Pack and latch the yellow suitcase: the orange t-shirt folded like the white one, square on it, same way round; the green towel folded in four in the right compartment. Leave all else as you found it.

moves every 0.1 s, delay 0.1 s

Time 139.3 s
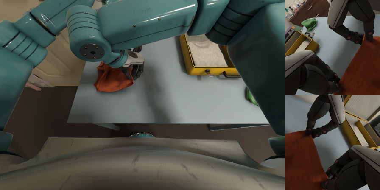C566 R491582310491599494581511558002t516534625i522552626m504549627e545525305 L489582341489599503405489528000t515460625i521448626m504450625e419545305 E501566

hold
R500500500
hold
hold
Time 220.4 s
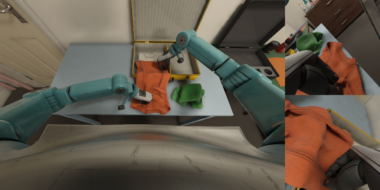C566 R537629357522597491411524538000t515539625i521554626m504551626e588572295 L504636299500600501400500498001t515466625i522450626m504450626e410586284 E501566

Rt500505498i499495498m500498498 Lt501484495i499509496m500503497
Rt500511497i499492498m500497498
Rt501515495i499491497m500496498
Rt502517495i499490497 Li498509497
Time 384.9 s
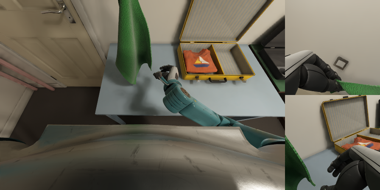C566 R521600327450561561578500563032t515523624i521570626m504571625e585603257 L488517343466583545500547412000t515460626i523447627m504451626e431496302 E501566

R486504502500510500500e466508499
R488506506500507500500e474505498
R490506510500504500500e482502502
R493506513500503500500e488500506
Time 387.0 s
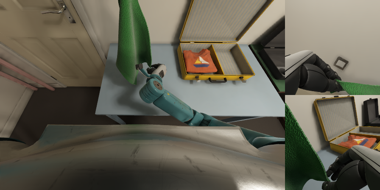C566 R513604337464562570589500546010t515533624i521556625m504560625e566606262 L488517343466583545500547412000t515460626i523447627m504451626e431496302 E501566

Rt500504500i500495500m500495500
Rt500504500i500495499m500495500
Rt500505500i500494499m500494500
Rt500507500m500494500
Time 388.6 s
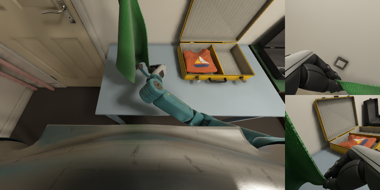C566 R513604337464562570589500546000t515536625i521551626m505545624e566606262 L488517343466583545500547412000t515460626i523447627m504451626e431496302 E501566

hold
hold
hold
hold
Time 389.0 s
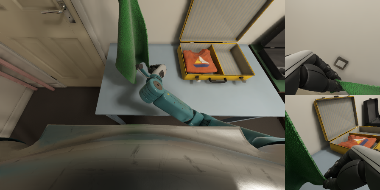C566 R513604337464562570589500546000t515536625i521551626m505545624e566606262 L488517343466583545500547412000t515460626i523447627m504451626e431496302 E501566

hold
hold
hold
hold
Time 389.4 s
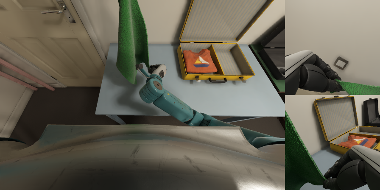C566 R513604337464562570589500546000t515536625i521551626m505545624e566606262 L488517343466583545500547412000t515460626i523447627m504451626e431496302 E501566

hold
hold
hold
hold
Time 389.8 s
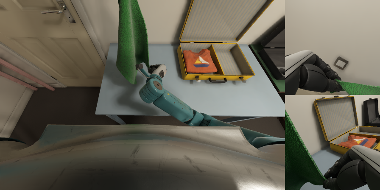C566 R513604337464562570589500546000t515536625i521551626m505545624e566606262 L488517343466583545500547412000t515460626i523447627m504451626e431496302 E501566

hold
hold
hold
R502500501500499499500 L498500500500501500500e495495496
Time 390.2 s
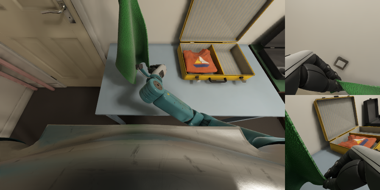C566 R513604337464562570589500546000t515536625i521551626m505545624e566606262 L488517343466583545500547412000t515460626i523447627m504451626e431496302 E501566

R504499502499496498500 L495501501500502499500e490494495
R507497503498494496500 L492502502500504498500
R510495504498492495500 L490504502500506498500
R512494505498490493500 L488506502500507498500
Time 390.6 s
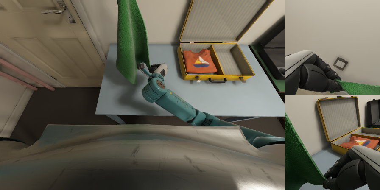C566 R515604338462564566586498552000t515536625i521551626m505545624e571605263 L486518344469583546497548412000t515460626i523447627m504451626e425496301 E501566

R513492506497488492500 L487508502500507498500
R514491505497488492500e525490512 L486509503500508497500
R515491506497488493500 L486509503500508497500
R515490506496488493500 L485511503499508497500
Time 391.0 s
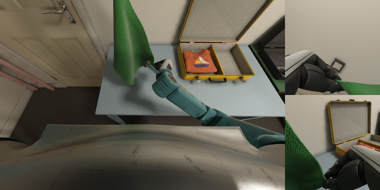C566 R520601340459570558577492563000t515536625i521551626m505545624e578602266 L481521345476584549490548413000t515460626i523446627m504451626e417500300 E501566

R515489506496488492500 L486511503499508497500
R514489505498488492500 L486512503499507497500
R514490505499488492500 L487512503499507497500
R514489505500488492500 L487513503498506498500
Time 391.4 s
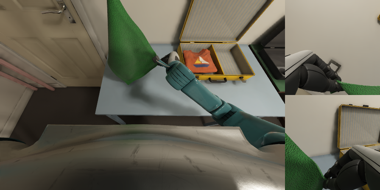C566 R526597342458577548563487576000t515536626i521551626m505545624e588597270 L476525346485585550483548414000t515460626i523446627m504451626e405506298 E501566

R514488505501488491500 L487513503498506498500e479512490
R514488505501489491500 L487515503498505497500e479512489
R514487505501489491500 L487516503498505497500
R514486505501488492500 L488517504497506497500
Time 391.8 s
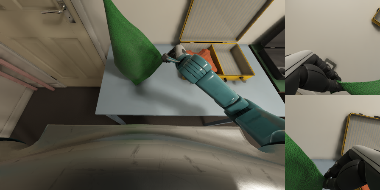C566 R532593343461582541548480586000t515536626i521551626m505545624e598590272 L471531347493587549477546414000t516460626i523446627m504451626e396512294 E501566

R515486505500488492500 L488517504497506497500
R514485505500488491500e522477504 L489517503498505497500
R512485505501488491500e520476504 L489517502498505498500
R511485504501488492500 L490517503498506498500
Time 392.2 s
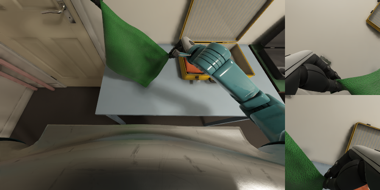C566 R538587345465587535529474592000t515536626i521551626m505545624e607582273 L466538349500589546472544415000t516460626i523446627m504451626e388519289 E501566

R510486504501489492500 L491518503497506497500
R509485504502489491500 L492518502497505498500
R508484503503489491500 L493517502497504498500
R507483503503488492500 L493516502497503498500
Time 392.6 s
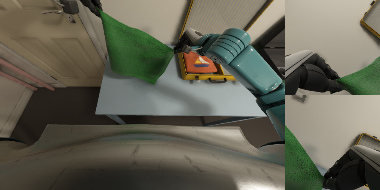C566 R543580347471590532508469595000t515536626i521551626m505545624e614571274 L462547350507591542466542416000t516460626i523446627m504451626e381526284 E501566

R507483503502488492500 L493517502497503499500
R506483503502489491500 L494517502497503499500
R506482503503489491500 L495517502497504499500
R505482503503488491500 L495517502496504498500
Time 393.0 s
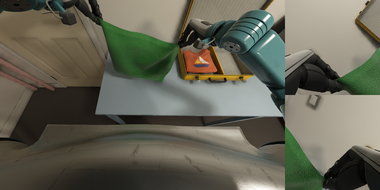C566 R545574348477592530490467594000t515536625i521551626m505545624e617566275 L460553350510592538463539416000t516460626i523446627m504451626e379528282 E501566

R505482502503488492500 L496517501496503498500
R503484502502490493500 L497515501497503499500
R502485502502492493500 L497513501498503499500
R501489501501493494500 L498510501498502499500
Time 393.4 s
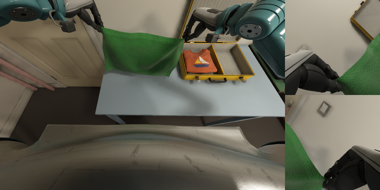C566 R548567349483594531471465589000t515536625i521550626m505545624e619560276 L459560351514594533460535416000t516460626i523446627m504452626e378531280 E501566

R501492500501495496500 L499507501
L500503500499501500500
L500501500
L500500500
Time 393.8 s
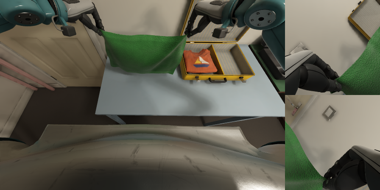C566 R548563349487594531463466586000t515536625i521550626m505545624e619557277 L458563351515594530458534416000t516460626i523446627m504452626e377533279 E501566

hold
hold
hold
hold
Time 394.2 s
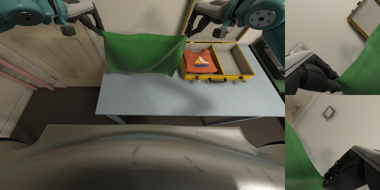C566 R548563349487594531463466586000t515536625i521550626m505545624e619558277 L458563351515594530458534416000t516460626i523446627m504452626e377533279 E501566

hold
hold
hold
hold
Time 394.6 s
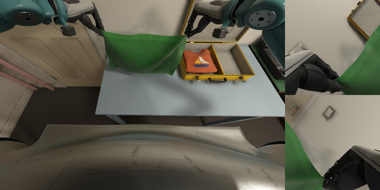C566 R548563349487594531463466586000t515536625i521550626m505545624e619558277 L458563351515594530458534416000t516460626i523446627m504452626e377533279 E501566

hold
hold
hold
hold
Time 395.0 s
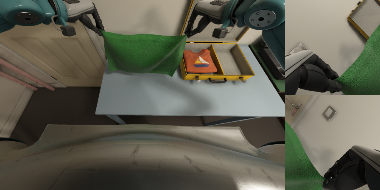C566 R548563349487594531463466586000t515536625i521550626m505545624e619558277 L458563351515594530458534416000t516460626i523446627m504452626e377533279 E501566

hold
hold
hold
hold
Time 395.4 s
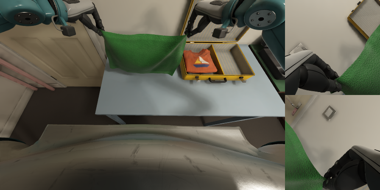C566 R548563349487594531463466586000t515536625i521550626m505545624e619558277 L458563351515594530458534416000t516460626i523446627m504452626e377533279 E501566

hold
hold
hold
hold
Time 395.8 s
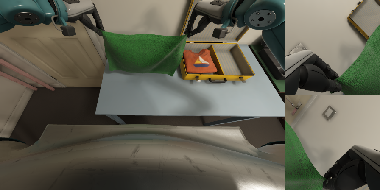C566 R548563349487594531463466586000t515536625i521550626m505545624e619558277 L458563351515594530458534416000t516460626i523446627m504452626e377533279 E501566

hold
hold
hold
hold
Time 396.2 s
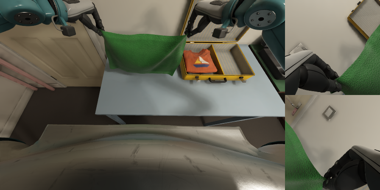C566 R548563349487594531463466586000t515536625i521550626m505545624e619558277 L458563351515594530458534416000t516460626i523446627m504452626e377533279 E501566

hold
hold
hold
hold
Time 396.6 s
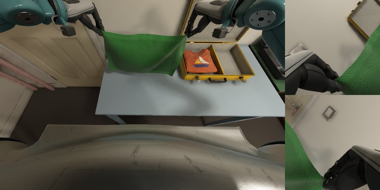C566 R548563349487594531463466586000t515536625i521550626m505545624e619558277 L458563351515594530458534416000t516460626i523446627m504452626e377533279 E501566

hold
hold
hold
hold
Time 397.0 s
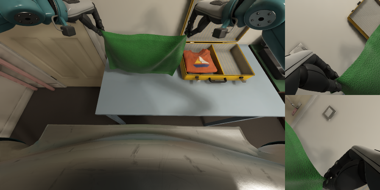C566 R548563349487594531463466586000t515536625i521550626m505545624e619558277 L458563351515594530458534416000t516460626i523446627m504452626e377533279 E501566

hold
E508499
E527497
E556494
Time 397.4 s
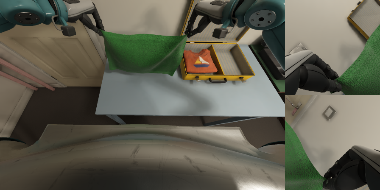C566 R549563349487594531464466587000t515536625i521550626m505545624e620558276 L459563351515594530457534416000t516460626i523446627m504452626e377533280 E501566

E588491
E616488
E639486
E653485
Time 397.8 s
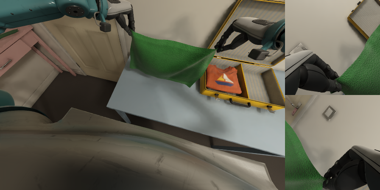C564 R582564327497594534493466594000t515536625i521550626m505545624e626558236 L497564358524594524433534434000t516460626i523446627m504452626e397533316 E519564

E659484
E655484
E641486
E620488
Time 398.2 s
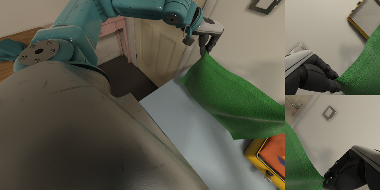C560 R621565256519594528553466578000t515536625i521550626m505545624e598559157 L573565333534594504406534490000t516460626i523446627m504452626e469534362 E558560

E591491
E558494
hold
hold
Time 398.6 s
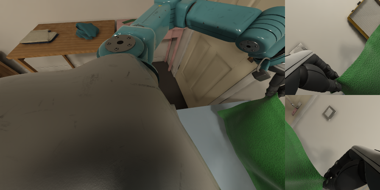C557 R617565201529594517581466547000t515536625i521550626m505545624e555560122 L608565291532594489411534532000t516460626i523446627m504452626e527535362 E584558

hold
hold
hold
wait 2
E491501
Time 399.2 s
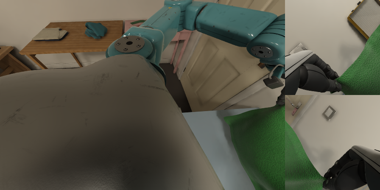C557 R616566196530594516583466544000t515536625i521550626m505545624e550560119 L611565286531594487413534535000t516460626i523446627m504452626e532535361 E586557

E470503
E440506
E409509
E381512
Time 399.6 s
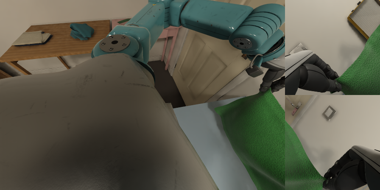C558 R621565215527594520576466556000t515536625i521550626m505545624e567559129 L601565303533594492408534522000t516460626i523446627m504452626e513535365 E577558

E360515
E346516
E341516
E346516
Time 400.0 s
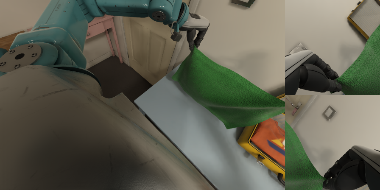C562 R611564288511594532530466589000t515536625i521550626m505545624e616559186 L545564349531594512412534466000t516460626i523446627m504452626e437534349 E542562

E360514
E383512
E412509
E445506
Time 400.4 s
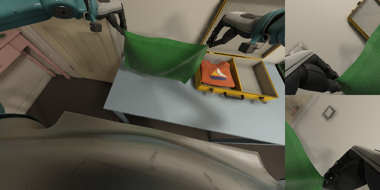C565 R563564341491594533475466591000t515536625i521550626m505545624e624558260 L474563355519594528447534422000t516460626i523446627m504452626e384533295 E509565

hold
hold
hold
hold
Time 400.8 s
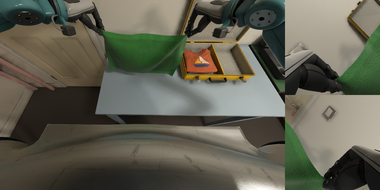C566 R548563349486594531463466586000t515536625i521550626m505545624e619558277 L458563351515594530458534416000t516460626i523446627m504452626e377533279 E501566

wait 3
B495501500
B484502500
B471505500
B459507500
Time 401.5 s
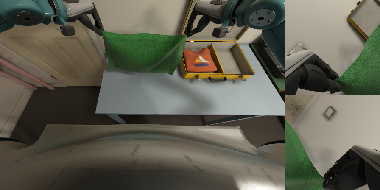C566 R548564349486594531463466586000t515536625i521550626m505545624e619557276 L458564351515594530458533416000t516460626i523446627m504452626e377532278 E501566

R499498498 B449509499
B443510499
B440511500
B439511500
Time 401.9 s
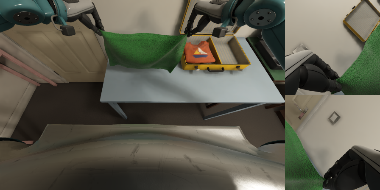C566 R548563349486594531463466586000t515536625i521550626m505545624e619558278 L458563351515594530458534416000t516460626i523446627m504452626e377533278 E501566

B442510499
B448509499
B456508500
B467506500
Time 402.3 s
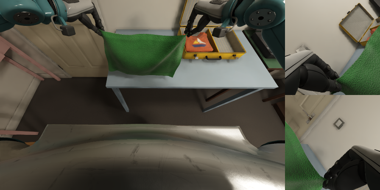C566 R548563350486594531463466586000t515536625i521550626m505545624e619558278 L458563351515594530458534416000t516460626i523446627m504452626e377533279 E501566

B479503500
L501501502500500500500
hold
L500501502
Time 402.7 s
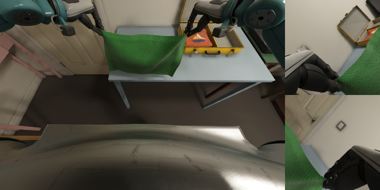C566 R548563350486594532463466586000t515536625i521550626m505545624e619558278 L458563351515594531458534416000t516460626i523446627m504452626e377533279 E501566

hold
hold
hold
hold
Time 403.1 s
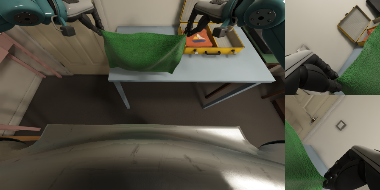C566 R548563350486594531463466586000t515536625i521550626m505545624e619558278 L458563351515594531458534416000t516460626i523446627m504452626e377533279 E501566

hold
hold
hold
hold
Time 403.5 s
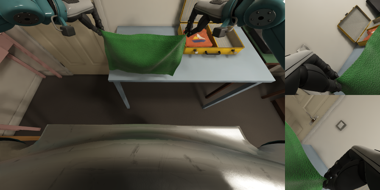C566 R548563350486594531463466586000t515536625i521550626m505545624e619558278 L458563351515594531458534416000t516460626i523446627m504452626e377533279 E501566

hold
hold
hold
hold
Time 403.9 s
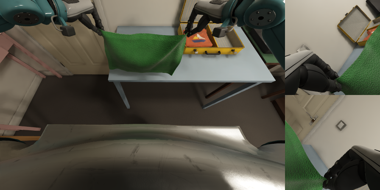C566 R548563350486594531463466586000t515536625i521550626m505545624e619558278 L458563351515594531458534416000t516460626i523446627m504452626e377533279 E501566

hold
hold
hold
hold
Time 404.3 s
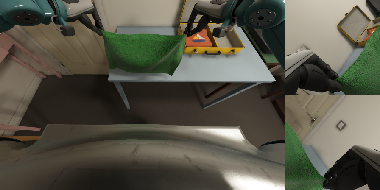C566 R548563350486594531463466586000t515536625i521550626m505545624e619558278 L458563351515594531458534416000t516460626i523446627m504452626e377533279 E501566

hold
hold
hold
hold
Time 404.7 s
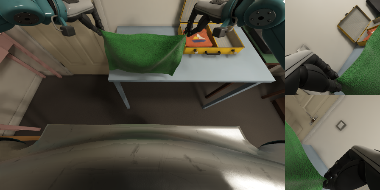C566 R548563350486594531463466586000t515536625i521550626m505545624e619558278 L458563351515594531458534416000t516460626i523446627m504452626e377533279 E501566

hold
hold
hold
hold
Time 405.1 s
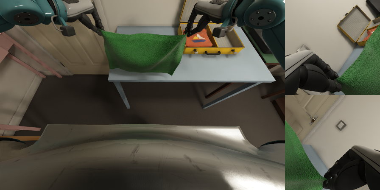C566 R548563350486594531463466586000t515536625i521550626m505545624e619558278 L458563351515594531458534416000t516460626i523446627m504452626e377533279 E501566

hold
hold
hold
hold
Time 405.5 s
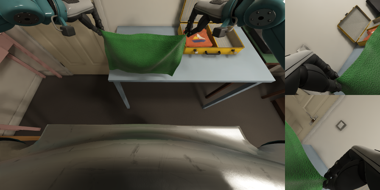C566 R548563350486594531463466586000t515536625i521550626m505545624e619558278 L458563351515594531458534416000t516460626i523446627m504452626e377533279 E501566

hold
hold
hold
hold
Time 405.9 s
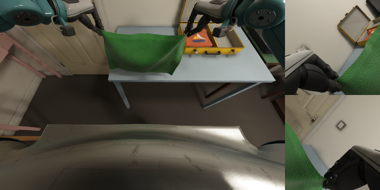C566 R548563350486594531463466586000t515536625i521550626m505545624e619558278 L458563351515594531458534416000t516460626i523446627m504452626e377533279 E501566

hold
hold
hold
hold
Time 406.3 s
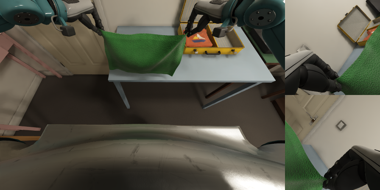C566 R548563350486594531463466586000t515536625i521550626m505545624e619558278 L458563351515594531458534416000t516460626i523446627m504452626e377533279 E501566

hold
hold
hold
hold
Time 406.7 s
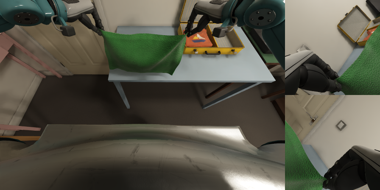C566 R548563350486594531463466586000t515536625i521550626m505545624e619558278 L458563351515594531458534416000t516460626i523446627m504452626e377533279 E501566

hold
hold
hold
hold
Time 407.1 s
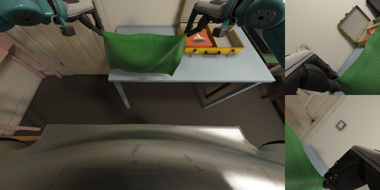C566 R548563350486594531463466586000t515536625i521550626m505545624e619558278 L458563351515594531458534416000t516460626i523446627m504452626e377533279 E501566

hold
hold
hold
hold
hold
